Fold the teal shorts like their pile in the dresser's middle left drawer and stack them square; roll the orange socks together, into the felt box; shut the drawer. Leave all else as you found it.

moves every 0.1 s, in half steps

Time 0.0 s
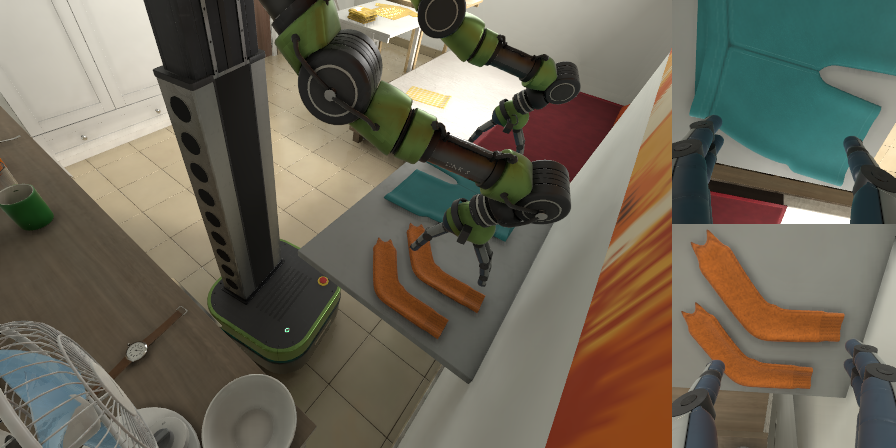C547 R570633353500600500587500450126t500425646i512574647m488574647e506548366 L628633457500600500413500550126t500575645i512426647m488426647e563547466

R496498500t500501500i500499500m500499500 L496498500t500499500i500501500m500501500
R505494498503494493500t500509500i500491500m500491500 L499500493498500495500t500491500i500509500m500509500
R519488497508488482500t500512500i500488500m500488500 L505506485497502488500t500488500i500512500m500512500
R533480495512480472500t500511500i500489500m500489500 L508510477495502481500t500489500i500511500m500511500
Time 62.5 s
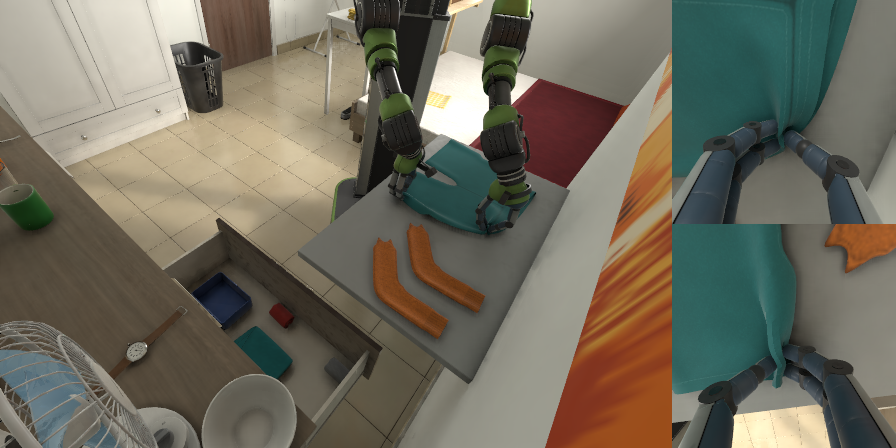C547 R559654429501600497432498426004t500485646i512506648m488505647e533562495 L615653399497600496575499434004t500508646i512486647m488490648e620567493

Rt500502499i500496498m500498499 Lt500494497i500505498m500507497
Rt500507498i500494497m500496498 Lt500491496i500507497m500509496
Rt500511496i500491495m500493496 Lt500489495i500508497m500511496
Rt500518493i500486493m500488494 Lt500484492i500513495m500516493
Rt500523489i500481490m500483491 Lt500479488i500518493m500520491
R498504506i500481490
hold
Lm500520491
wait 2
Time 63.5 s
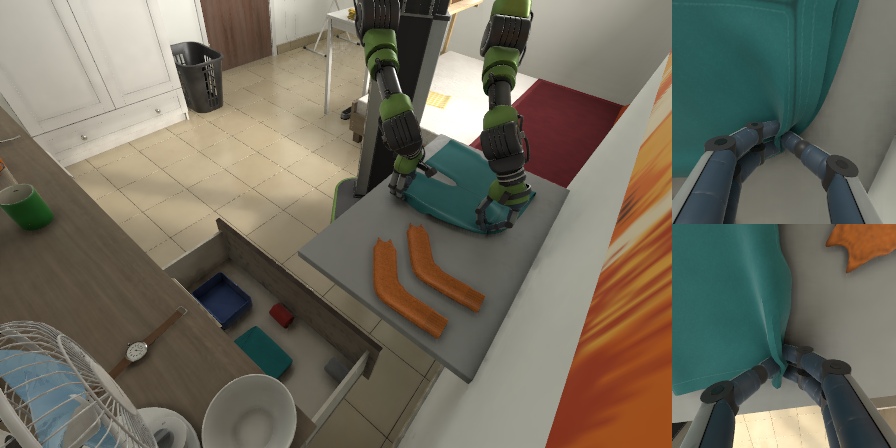C547 R559654429501600497432498426000t500489644i512504647m488503646e533562496 L615654399497600496575499434000t500505644i512489646m488491647e620568493

R498496506497502501500 L503500503
R499488506496502500500 L504494506
R500476509492504499500 L504486506
R503466512488506497500 L506478507
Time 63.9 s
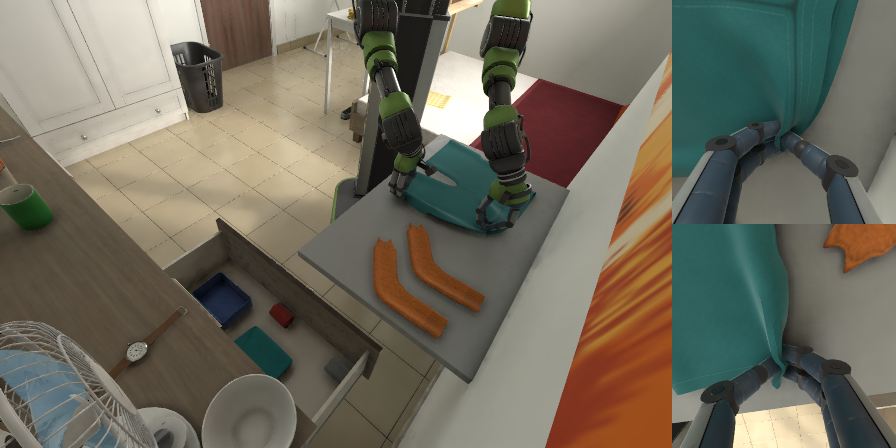C547 R559653429501600495431497427000t500489644i512504647m488503646e532566499 L615653400497600496575499434000t500505644i512490646m488491647e620569494

R506458516486508496500 L507470509498498499500
R509456519485510495500 L508466512
R514454523485510495500 L511466516
R517452527485510495500 L513464516497500501500
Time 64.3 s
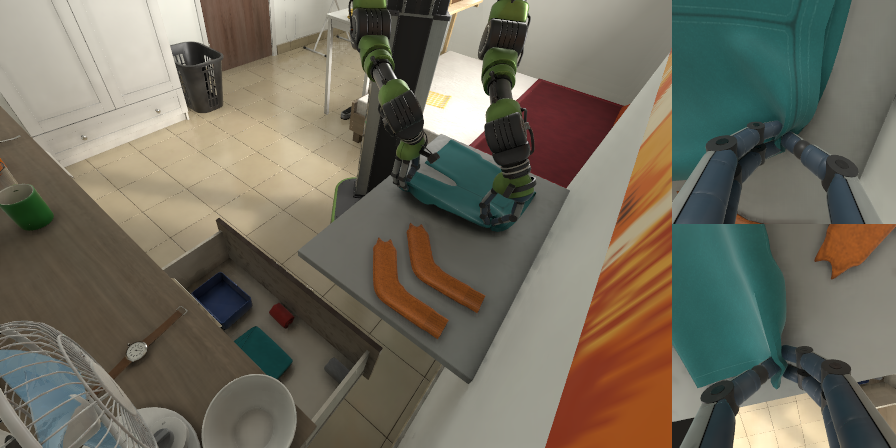C547 R560646431503599487428493431000t500489644i512504647m488503646e530574511 L616648401497600495575499434000t500505644i512490646m488491647e621571498

R520452530485510495500 L515466520
R521454533483510495500 L517466521497500501500
R524458535483510495500 L519468521
R524460535485508495500 L518470523497498501500
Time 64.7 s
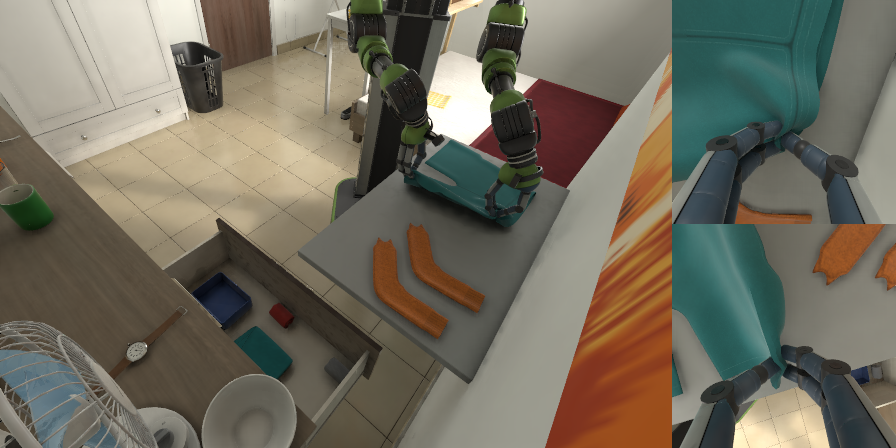C547 R564639436504597478424489436000t500489644i512504647m488503646e529580522 L619643404497600494575498434000t500505644i512490646m488491647e623575504

R524462535485508494500 L520472524
R524462535487508494500 L520474524497498501500
R524464535487508494500 L519474521497500501500
R524466535486508496500 L518474523497500503500
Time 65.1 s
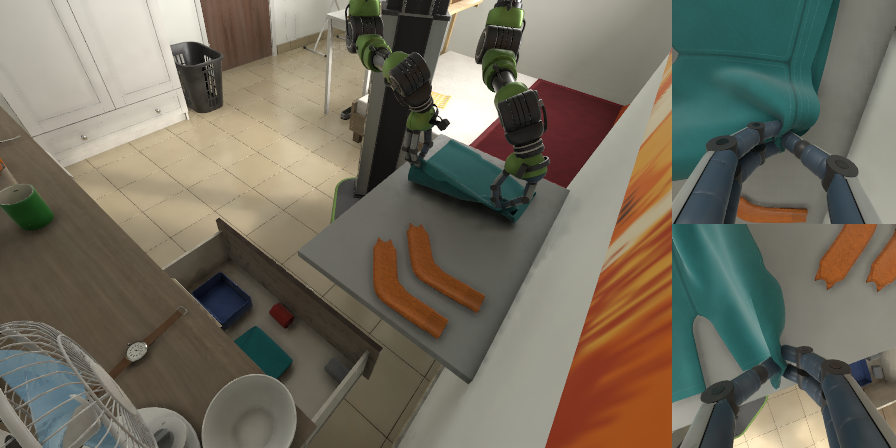C547 R568632441506595470421486441000t500489644i512503647m488503646e529583531 L622639407496600493576498435000t500505644i512490646m488491647e624578509

R524466535486508496500 L519474521
R524466535488508497500 L518476523497498503500
R523466532489508495500 L519476521
R523466532489506495500 L519476521497498503500
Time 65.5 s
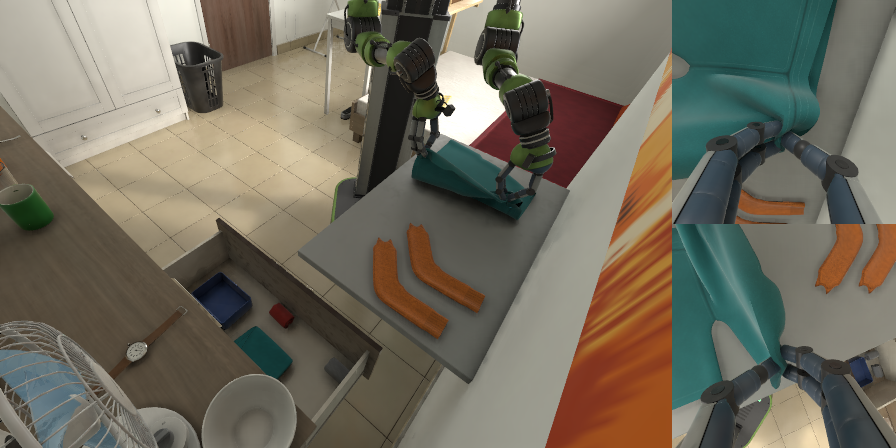C547 R572627446506593463418484445000t500489644i512503647m488503646e528585538 L625635411494599491576498435000t500505644i512490646m488491647e626580513

R523466532491506496500 L519476521497500503500
R524466535490504498500 L518474523497500503500
R526466535490504498500 L520476524497498503500
R527468538490504498500 L522476525496498505500
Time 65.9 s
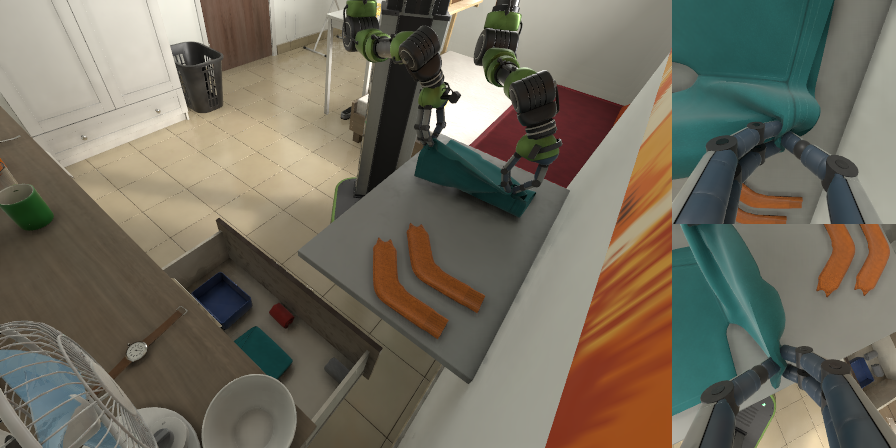C547 R576622451507591458416482449000t500489644i512503647m488503646e527586544 L627631414493599489576499435000t500505644i512490646m488491647e628582518

R529470539492504499500 L522478525496498505500
R528472541492504499500 L523480527496498505500
R530476541 L525484528496498505500
R531480544494502499500 L525488528496498505500
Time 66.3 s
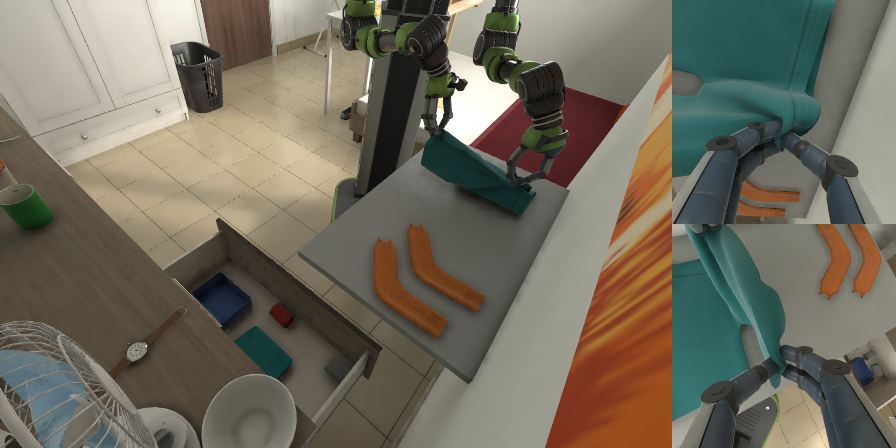C547 R580618456506589454415481451000t500489644i512503647m488503646e526587549 L630628418490599487577499436000t500505644i512490646m488491647e629584523

R533486545494502499500 L525490528496500505500
R533490545494502499500 L525492528494500504500
R523494532 L519496521
R513496521 L510498511497498501500
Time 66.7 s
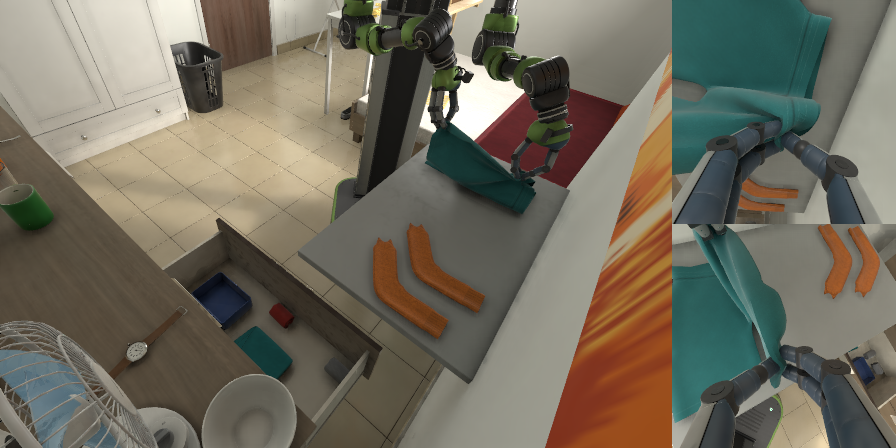C547 R586615463506587451414479453000t500489644i512503647m488503646e525588553 L635627423487598484577500436000t500505644i512490646m488491647e631585528

L505498504
hold
hold
hold
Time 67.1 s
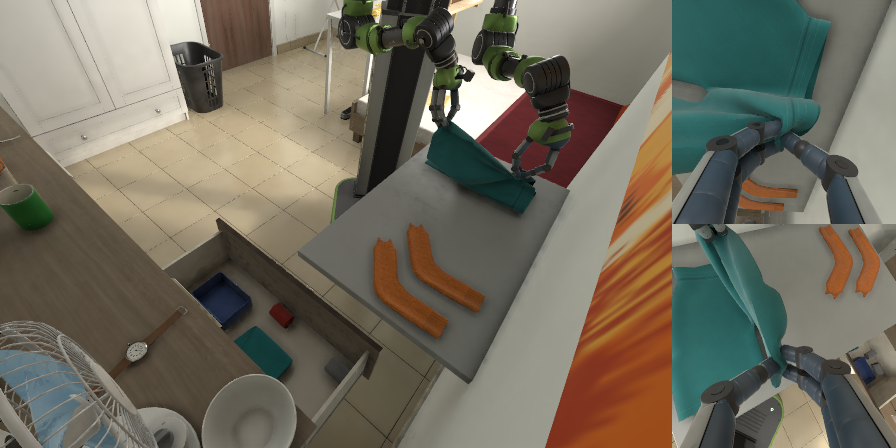C547 R586615463506587451414479453000t500489644i512503647m488503646e525588553 L635627423487598484577500436000t500505644i512490646m488491647e631585529

hold
hold
hold
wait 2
R505506509499500502500 L503504503497500501500
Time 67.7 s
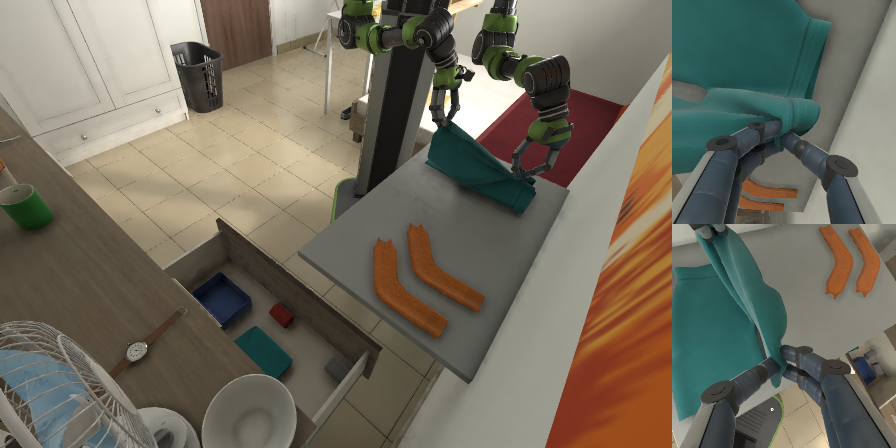C547 R586615463506587451414479453000t500489644i512503647m488503646e525588553 L635627423487598484577500437000t500505644i512490646m488491647e631585529

R511512516498500504500 L507506509497498503500
R516518522 L511510516496498505500
R517520525498498504500 L513510516495498507500
R517520525498498504500 L512510518495498507500
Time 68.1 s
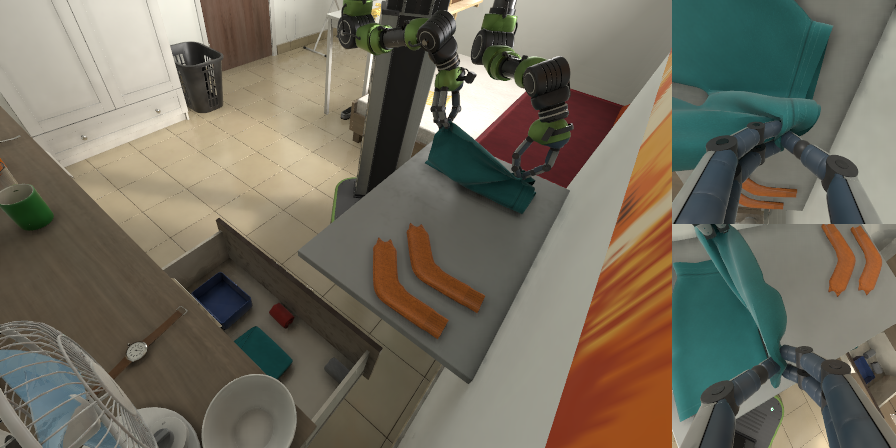C547 R589618466504587450414478454000t500489644i512503647m488503646e524588555 L636628425485597482578501437000t500505644i512490646m488491647e631586532

R518522523498498504500 L510510517495498507500
R520524524498498504500 L511512516495498507500
R520528524500498504500 L513516516494498508500
R519530526499496506500 L513518516494498508500
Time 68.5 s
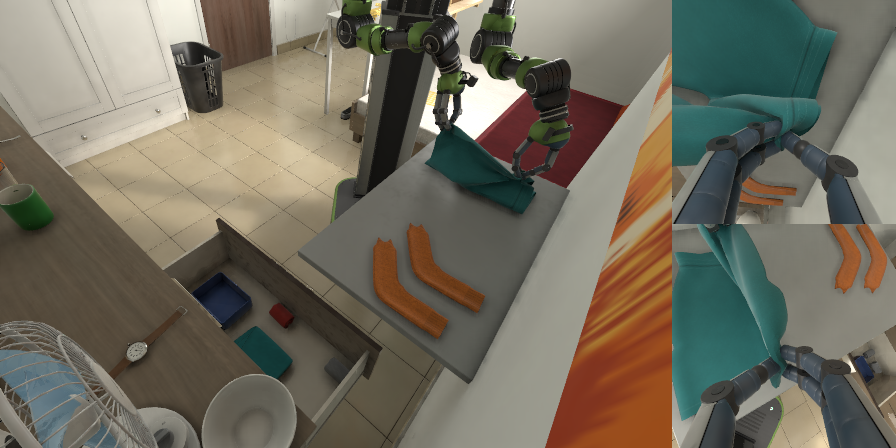C547 R592621469503586450415475453000t500489644i512503647m488503646e524588556 L638630427481596480578502437000t500505644i512490646m488491647e632587536

R519530526499496506500 L513518516492498508500
R518528528499496506500 L513516516492498508500
R518528528502496505500 L512518518494498508500
R519528526502496505500 L513516516494498508500
